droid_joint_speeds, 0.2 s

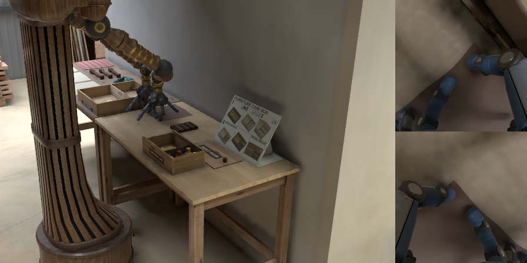R joints 11 54 -101 74 56 -72 -18, 594 88 869, 0 0 -100, 0 100 0, 33, tips 0 -26 179, 146 0 158, 0 26 179, -145 0 159. L joints 50 67 -123 90 62 -60 -35, 600 267 869, 0 1 -100, -1 100 1, 31, tips 0 26 178, 146 0 157, 0 -25 178, -146 0 157. Torso joints 599. Base. Camera -839 -2602 2045, 50 77 -39, 84 -54 1

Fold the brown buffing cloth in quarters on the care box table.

[-0.01, 0.00, 0.01, 0.00, 0.00, -0.01, 0.01, 0.86, 0.000, 0.019, 0.001, 0.000, 0.000, 0.000, 0.000, -0.018, 0.004, 0.000, 0.000, 0.000, 0.00, 0.00, 0.00, 0.00, 0.00, 0.00, 0.00, 0.86, 0.000, -0.023, 0.001, 0.000, 0.000, 0.000, 0.000, 0.033, 0.001, 0.000, 0.000, 0.000, 0.000, 0.000, 0.000, 0.00]
